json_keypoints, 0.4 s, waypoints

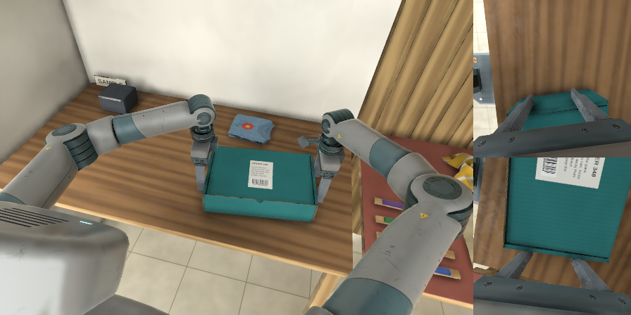R 725 -315 62, 0 -1 -100, 99 14 0, 96. L 675 55 64, -1 1 -100, 99 14 0, 96. Base. Camera 12 -185 840, 70 14 -70, 23 -97 3
{"right": {"points": [725.2, -314.3, 182.4, 667.8, -323.1, 62.3, 782.8, -306.9, 62.4]}, "left": {"points": [675.7, 54.2, 184.2, 732.7, 62.7, 64.0, 617.5, 47.0, 64.5]}, "base": [0.0, 0.0, 0.000]}

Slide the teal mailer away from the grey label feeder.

{"right": {"points": [710.3, -348.9, 182.1, 652.5, -354.5, 62.1, 768.1, -344.0, 62.1]}, "left": {"points": [678.7, 21.7, 183.5, 736.8, 26.5, 63.6, 620.9, 16.6, 63.5]}, "base": [0.0, -0.1, 0.000]}
